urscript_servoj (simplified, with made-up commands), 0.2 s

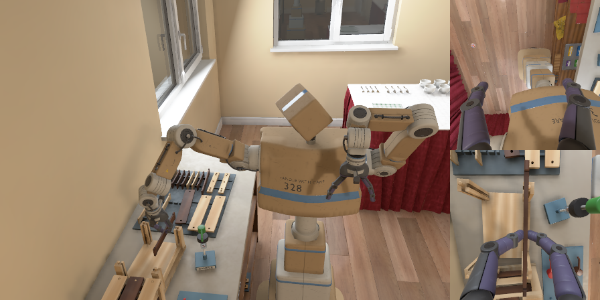R joints -30 138 -19 91 -46 47 24, 246 -584 212, -26 5 -96, 10 99 2, 0, tips 0 -8 145, 0 9 146. L joints 152 16 -94 108 -84 60 -87, 252 132 438, 0 0 -100, 0 -100 0, 126, tips 0 75 146, 0 -74 147. Torso joints 533. Base. Camera 1357 -79 1271, -85 -17 -50, -16 98 -6
right: servoj([-0.5242, 2.4060, -0.3322, 1.5938, -0.8039, 0.8244, 0.4235])
right: rq_move(255)
right: set_thumb([0.000, -0.008, 0.145])
right: set_index([0.000, 0.009, 0.146])
left: servoj([2.6482, 0.2878, -1.6363, 1.8850, -1.4625, 1.0408, -1.5179])
left: rq_move(0)
left: set_thumb([0.000, 0.075, 0.146])
left: set_index([0.000, -0.074, 0.147])
set_torso([0.533])
set_base([0.000, 0.000, 0.0000])

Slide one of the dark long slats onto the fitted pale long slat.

right: servoj([-0.6038, 2.3816, -0.2599, 1.5665, -0.7783, 0.8005, 0.4739])
right: set_thumb([0.000, 0.018, 0.129])
right: set_index([0.000, -0.030, 0.118])
left: servoj([2.6486, 0.2879, -1.6343, 1.8860, -1.4621, 1.0423, -1.5153])
